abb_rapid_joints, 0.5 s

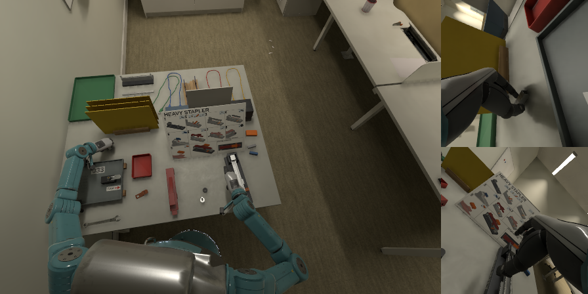R joints 11 46 -31 131 9 -53 38, 449 -173 993, 40 14 -91, 85 31 42, 56, tips 15 -2 125, 15 96 125, 6 43 74. L joints 39 43 -22 49 74 -43 -77, 582 507 872, 28 32 -90, -75 66 0, 8, tips 15 -30 124, 15 -62 126, 6 -44 74. Torso joints 389. Base. Camera 152 -127 1966, 42 0 -91, 11 -99 5
T_ROB_R: MoveAbsJ [11.3,45.6,-31.4,131.4,9.2,-52.7,38.4], vmax, fine, tool0;
T_ROB_R: g_MoveTo 56.1;
T_ROB_R: Set_thumb [14.9,-1.6,124.5];
T_ROB_R: Set_index [14.8,95.6,125.4];
T_ROB_R: Set_middle [6.4,43.4,74.4];
T_ROB_L: MoveAbsJ [39.3,42.7,-22.4,48.5,74.0,-43.2,-76.9], vmax, fine, tool0;
T_ROB_L: g_MoveTo 8.4;
T_ROB_L: Set_thumb [15.0,-29.7,124.1];
T_ROB_L: Set_index [15.3,-62.5,125.7];
T_ROB_L: Set_middle [6.2,-43.8,74.4];
Set_torso [389.1];
Set_base [0.0,0.0,0.0];

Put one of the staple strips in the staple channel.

T_ROB_R: g_MoveTo 56.0;
T_ROB_R: Set_thumb [15.0,-0.7,124.5];
T_ROB_R: Set_index [14.9,95.2,125.4];
T_ROB_R: Set_middle [6.5,43.5,73.8];
T_ROB_L: MoveAbsJ [39.7,42.4,-22.4,47.7,74.1,-43.2,-77.6], vmax, fine, tool0;
T_ROB_L: g_MoveTo 0.0;
T_ROB_L: Set_thumb [15.1,-32.7,124.4];
T_ROB_L: Set_index [15.9,-55.0,125.1];
T_ROB_L: Set_middle [6.2,-43.8,74.5];
Set_base [0.0,-0.2,0.0];
